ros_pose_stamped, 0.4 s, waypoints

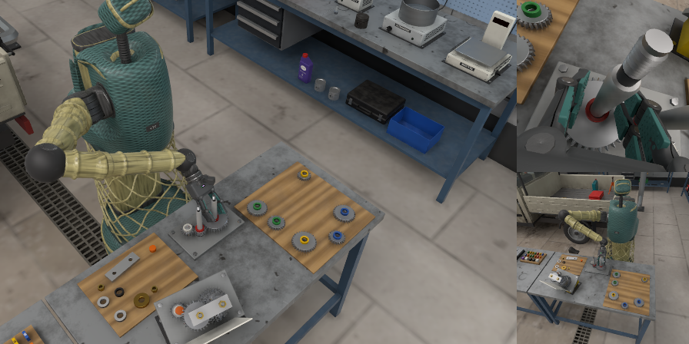R 691 -34 78, 70 8 -71, 11 -99 0, 45. Base. Camera 1598 -658 1455, -51 47 -72, 64 77 5
pose: {position: {x: 0.6915, y: -0.0337, z: 0.0777}, orientation: {x: -0.923, y: -0.050, z: -0.381, w: 0.023}}
gripper: {position: 0.0454}
base: {forward: 0.0000, left: 0.0000, turn_left: 0.000}

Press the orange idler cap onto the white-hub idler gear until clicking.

pose: {position: {x: 0.6469, y: -0.0413, z: 0.1230}, orientation: {x: -0.923, y: -0.050, z: -0.380, w: 0.023}}
